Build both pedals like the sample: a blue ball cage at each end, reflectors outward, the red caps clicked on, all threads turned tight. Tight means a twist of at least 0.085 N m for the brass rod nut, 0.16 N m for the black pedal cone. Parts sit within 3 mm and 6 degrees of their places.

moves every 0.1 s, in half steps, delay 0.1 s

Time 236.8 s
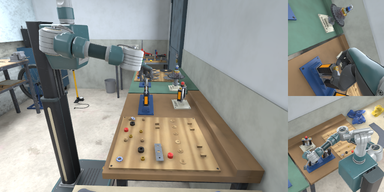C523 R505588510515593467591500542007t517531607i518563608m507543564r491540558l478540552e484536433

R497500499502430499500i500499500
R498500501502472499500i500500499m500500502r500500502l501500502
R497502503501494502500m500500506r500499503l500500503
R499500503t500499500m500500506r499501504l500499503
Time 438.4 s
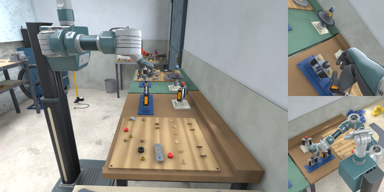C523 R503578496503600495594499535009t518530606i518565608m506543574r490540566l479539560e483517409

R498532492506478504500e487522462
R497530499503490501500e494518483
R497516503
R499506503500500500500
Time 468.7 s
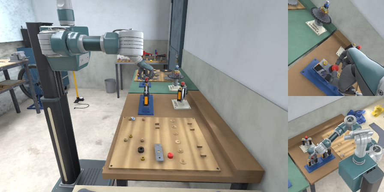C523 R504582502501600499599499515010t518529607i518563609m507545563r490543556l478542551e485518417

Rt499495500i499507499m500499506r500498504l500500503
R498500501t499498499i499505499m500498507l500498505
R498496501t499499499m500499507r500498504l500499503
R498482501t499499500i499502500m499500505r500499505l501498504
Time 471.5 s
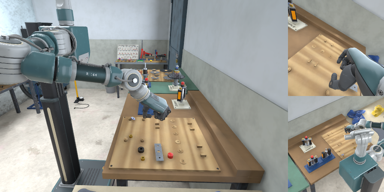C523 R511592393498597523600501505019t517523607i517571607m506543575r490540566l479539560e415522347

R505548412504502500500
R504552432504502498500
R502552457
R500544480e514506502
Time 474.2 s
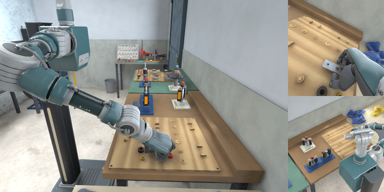C523 R512614371499596527600500502019t517523607i517571607m506543575r490540566l479539560e418526348

hold
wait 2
Rt500504500i500497500
Rt501505500i501495500
hold
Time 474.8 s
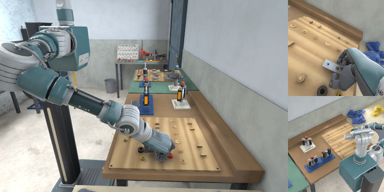C523 R512613371499596527600500502018t517524607i517570608m506543575r490540566l479539560e418526348

Ri500495500
Rt500501500i499500500
Rt500502500
Rt500503500i500501500
Rt500501500
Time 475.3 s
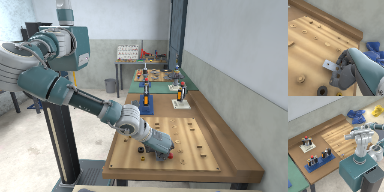C523 R512613371499596527600500502011t518529607i517567608m506543575r490540566l479539560e418526348

Rt500502498i501495498m500500499r500501499l500500499
Rm500500497r500501498l500501498
Rr500500497l501500497
Rt501503499i501495498m500500497r500500497l501500497
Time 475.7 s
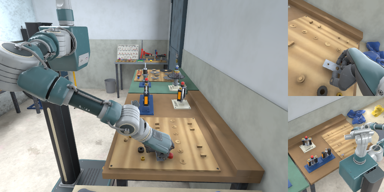C523 R512613371499596527600500502011t517529606i518566607m506543573r490541564l479539558e418526348

R497498503m500500497r500500497l501500498
Rm500500497r500500497l500500498
Rt500505498i501494498m500500497r500500497l500500498
Rm500500497l500501498
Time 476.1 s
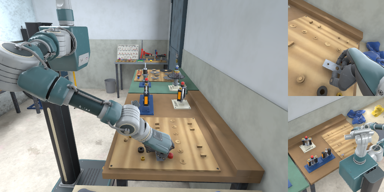C523 R512613371499596527600500502011t518529606i518566607m506543569r490540561l479539555e418526348

Ri501493498m500500497r500501497l500501498
Rm500500497l500501498
Rt501506498i501492497m500500497l500501498
Rt501507497m500501498r499501499
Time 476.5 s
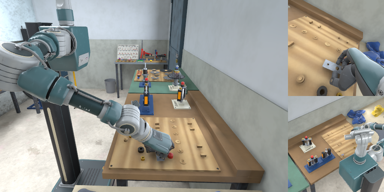C523 R512613371499596527600500502010t518529606i518566608m506543565r491541557l479541552e418526348

Rt501509497i501491496r499501499l500501499
Rt501510496i502490495m500501499
Ri502489495m500501499r500501499
hold
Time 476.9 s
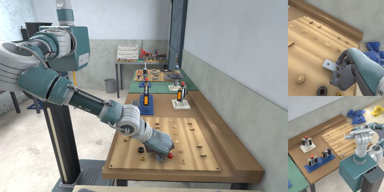C523 R512613371499596527600500502011t518530606i518566608m506545563r490542556l478542551e418526348

R497494503
R497478503
R497456508
R497432521
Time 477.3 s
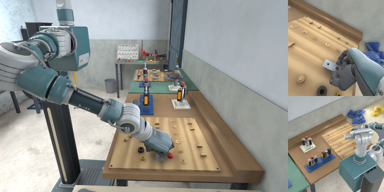C523 R512611371499596527600501502011t518529607i518565608m506545563r490543556l478542551e418525348

R493422538
R493422561
R490430579
R488440594
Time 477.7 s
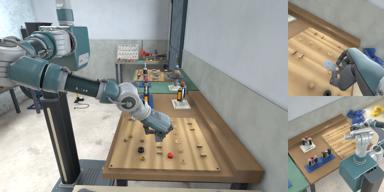C523 R511596380500596527600500502011t518529607i518565608m506545563r490543556l478542551e412522347

R487450601503500501500
R489458604
R487464605e530492504
R488468607e540490506
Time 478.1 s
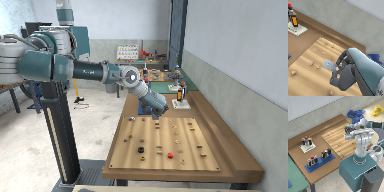C523 R509586400499596527600500502011t518529607i518565608m506545563r490543556l478542551e414521347

R486470608501500502500e549492510
R486474608e555492514
R486474608503500501500
R486478608
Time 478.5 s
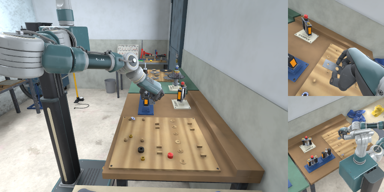C523 R507580422499596528600501502011t518529607i518565608m506545563r490543556l478542551e424519349

R487482610
R487484610
R487488610e589492549
R486492608501500502500
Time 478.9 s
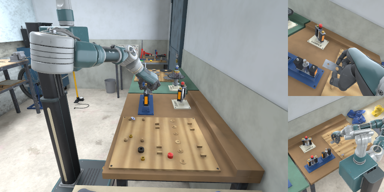C523 R505577444499596528600501502011t518529607i518565608m506545563r490543556l478542551e440519356

R486494603
R488502589
R491506570502500499500
R491514544
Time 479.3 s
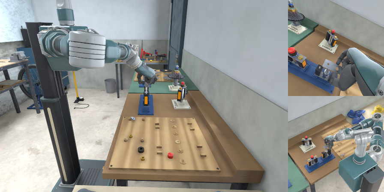C523 R503576464498596529600501502011t518529607i518565608m506545563r490543556l478542551e458518368

R495516522
R497512508
hold
hold
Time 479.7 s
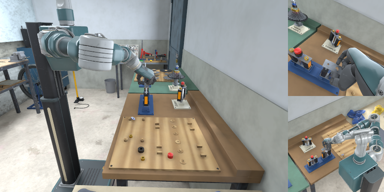C523 R502579468498596530600501502011t518529607i518565608m506545563r490543556l478542551e463521373

hold
hold
hold
R499500503
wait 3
R496500502498500501500e502490499
R496504502497498503500
R496506502
R498508501
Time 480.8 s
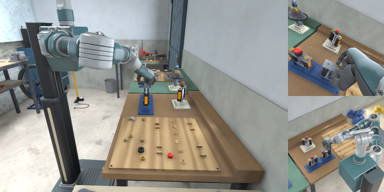C523 R502580468497596529600502502011t518529607i518565608m506545563r490543556l478542551e463520373

R498510501
R499508503
R497506503
R497506503
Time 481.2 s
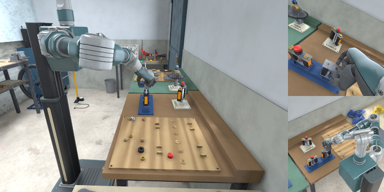C523 R502582468496596528600503503011t518529607i518565608m506545563r490543556l478542551e463521373

R498506501
R498508501
R498510501
R499512503
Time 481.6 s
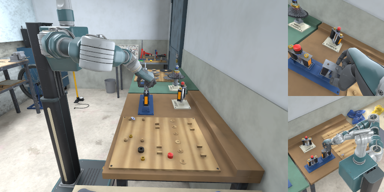C523 R502583468496596528600503503011t518529607i518565608m506545563r490543556l478542551e463522373

R499508503
R497504503
hold
R496500502
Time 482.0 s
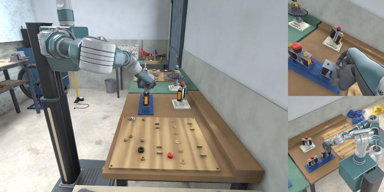C523 R502585468497596528600503503011t518529607i518565608m506545563r490543556l478542551e463523373

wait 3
R499500503
R501502502498500501500
R498506501
R498506501
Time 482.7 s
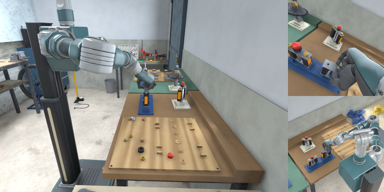C523 R502585468496596528600503503011t518529607i518565607m506545563r490543556l478542551e463524373

R498506501
R499504503
R497508503
R497510503
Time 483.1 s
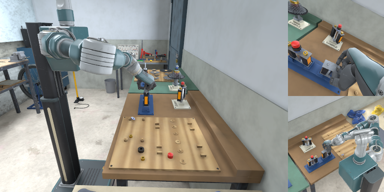C523 R502587468496596528600503503011t518529607i518565607m506545563r490543556l478542551e463524374

R498512501
R498512501
R498512501
R499498503i502491497
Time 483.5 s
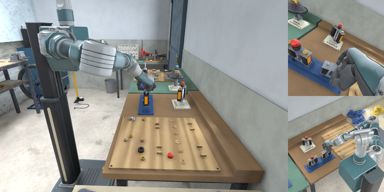C523 R502588468496596528600503503011t518529606i518565607m506545563r490543556l478542551e463525374

R498498501
hold
hold
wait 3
R497502503
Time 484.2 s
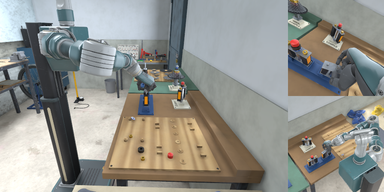C523 R502588468496596528600503503011t518529607i518565608m506545563r490543556l478542551e463525374

R497504503
R497508503
R498510501
R498512501
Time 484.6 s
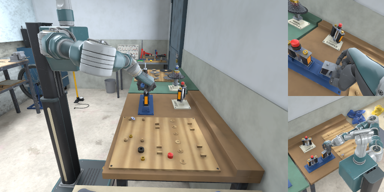C523 R502588468496596528600503503011t518529606i518565608m506545563r490543556l478542551e463526374

R499500503
hold
hold
hold
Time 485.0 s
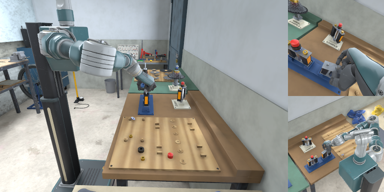C523 R502588468496596528600503503011t518529606i519565608m506545563r490543556l478542551e464526374

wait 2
R496494502
R496488502
R499484503
R499484503
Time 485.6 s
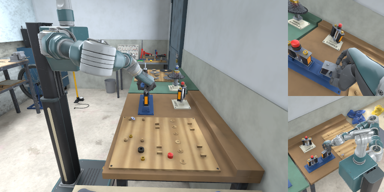C523 R502587468496596528600503503011t518529607i519565608m506545563r490543556l478542551e463525374

hold
hold
Rt503512495i501490495
hold
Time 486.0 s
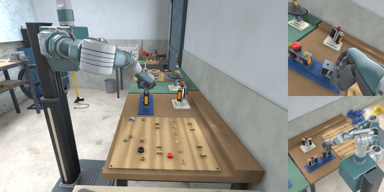C523 R502585468496596528600503503011t518529607i519565608m506545563r490543556l478542551e463524373

hold
R496502502500504496500
R496504502501506493500
R495506503502504495500
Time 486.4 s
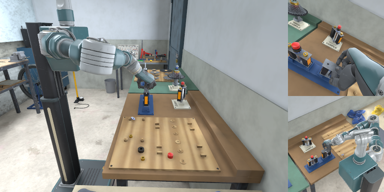C523 R502585468497596528600502502011t519529607i518564607m506545563r490543556l478542551e463525373

R497506503
R499506503
R499506503
R498508501
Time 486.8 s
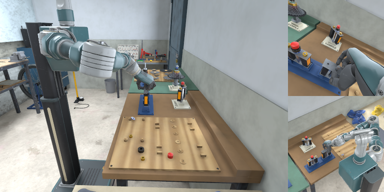C523 R502587468500596529600500500011t519529607i518564607m506545563r490543556l478542551e463526373

R496510502
R497510503
R497510503t500513493i501491497
R499508503
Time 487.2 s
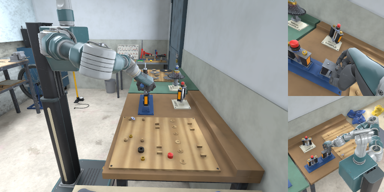C523 R502589468500596529600500500011t519529607i518564607m506545563r490543556l478542551e463528374

R498504501
hold
hold
hold
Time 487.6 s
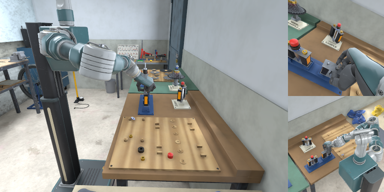C523 R502589468500596529600500500011t519529607i518564607m506545563r490543556l478542551e463528374

R499502503500502500500t500506497i501495498
Rt500500501i500499500
Rt500499500i500501500
Rt500498500i500502500
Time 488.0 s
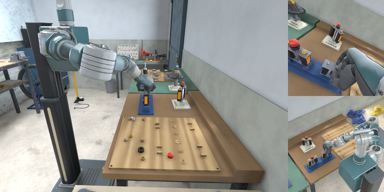C523 R502590468500596529600500499011t519529607i518565608m506545563r490543556l478542551e463528374

Rt500497500
Rt500497500i500503500
Rt499496500i499504500m500499504r500500503l500499503
Rm500498507r500499504
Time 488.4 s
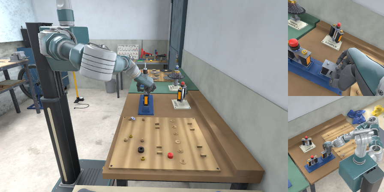C523 R502590468500596529600500499016t519526607i518567608m506545563r490543556l478542551e463529374

R498496501t499503499i500497500m500499511r500498509l501498508
R498480501i500496499m500500507l501498506
R498460501t499502500i500498500m500500504r500499505e499472498
R497446499t499501500i500499500m500500501e497462493
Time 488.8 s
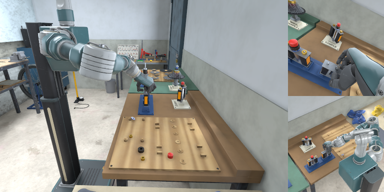C523 R502589468500596529600500499014t518526606i517567607m506543573r490540564l479539558e463528373

R498446492496500502500t500504498i501495498m500500499r500500499l500500499
R498458472491498500500t500501500i500499500m500500501r500500501l500500501
R498474448485496500500t500503499i500496499m500500499r500500499l500501500
R494490421479494498500t500499501i499502501m500500501r500500501l500500501
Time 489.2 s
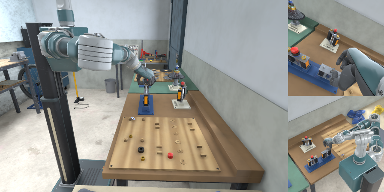C523 R502578465500596526600500499010t517529605i518564606m506543573r490540565l479539559e462520371

R491502405475494498500e440482451
R488514398473494499500e436482452
R483522397471494500500e432492452
R478528400471492498500e429502456
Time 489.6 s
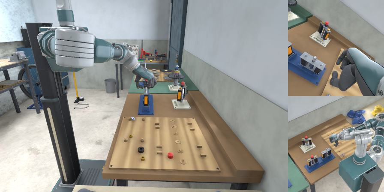C523 R501578445500599510600500503011t517529606i517566607m507543574r490540566l478539560e450517362

R474534402471492498500
R473534403472494497500
R469540404475494498500
R466544408475494498500
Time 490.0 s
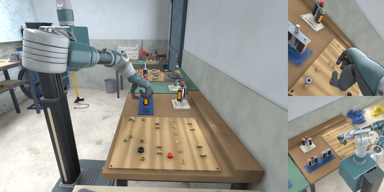C523 R496585424501600490600500508011t517528606i517566607m506543574r490540566l478539560e435518353

R465548410474494497500
R464556417476494496500
R464562426479494497500
R470564445484496499500
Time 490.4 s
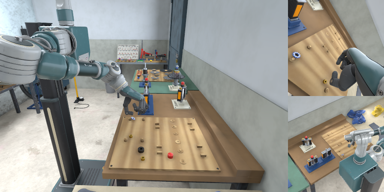C523 R489595404504596473599500513011t517528606i517566607m506543574r490540566l478539560e419522348

R480562465490498498500
R490552483
R496538495497500499500e512504501
R498518501
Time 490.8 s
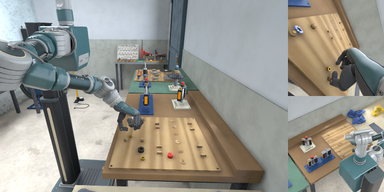C523 R485608395505594466599500515011t517528606i517566607m506543574r490540566l478539560e414525347

R499504503
hold
hold
hold
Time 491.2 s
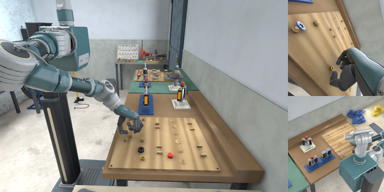C523 R485610394505594465599500515011t517528606i517566607m506543574r490540566l478539560e416525348

R499504503
R499508503
R499510503
R498510501
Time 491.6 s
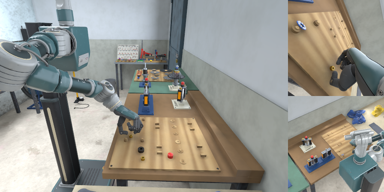C523 R485611394505594465599500515011t517528606i517566607m506543574r490540566l478539560e416525348

R496512502
R497512503
R499508503
R499506503
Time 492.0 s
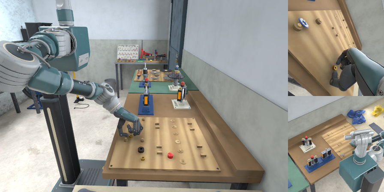C523 R484614394505594465599500515011t517528606i517566607m506543574r490540566l478539560e417526348

hold
hold
hold
Rt500505500i500495500
hold
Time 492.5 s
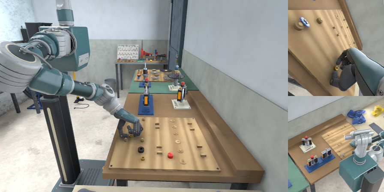C523 R485615394505594465599500515011t517528606i517566607m506543574r490540566l478539560e418526348

Ri500495500
Ri500495500
Ri500495500
Ri500499500
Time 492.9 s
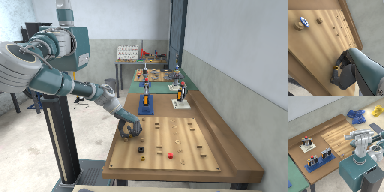C523 R485615394505594465599500515004t517533606i518560608m507543574r490540566l478539560e418526348

Rt501500499i501498499m500500499r500500499l501500499
Rt501504497i501496497m500500497r500500497l501500497
Rt501506497i501493496
Ri501494497m500500497r500500497l501500497
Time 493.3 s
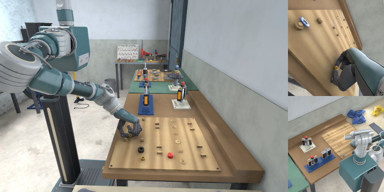C523 R485615394505594465599500515002t518534605i519558607m507543572r490540564l479539558e418526348

Rt500506498i501493497m500500497r500500497l501500497
Rt500507498m500500497r500500497
Ri501492497m500500497r500500497l500500498
Rm500500497r500500497l500500498
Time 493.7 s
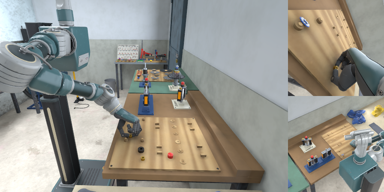C523 R485615394505594465599500515001t518534606i518558608m507543568r490540561l480539555e418526348

hold
R499490503i502492496m500500497r500501498l500501498
R499472503
R503446505500498500500
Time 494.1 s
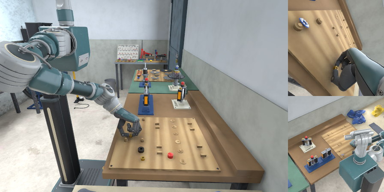C523 R485613395505594465599500515001t517534606i519557608m507543565r491540558l479540552e418526348

R505422511t501507497i501492495m500501498r499501499l500501499
R513406523500494500500
R522404538500490500500
R531410552500484500500m500501500r500502499l500501500e528476503
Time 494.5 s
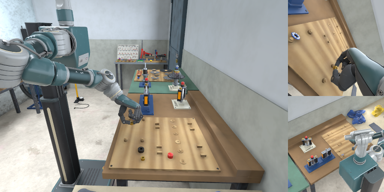C523 R487597397506594466598500518002t518534606i519557608m507544563r490541557l478541551e413523347

R536418565500480500500
R539426575500478500500
R539438584500476500500
R537446589500474500500e576468527
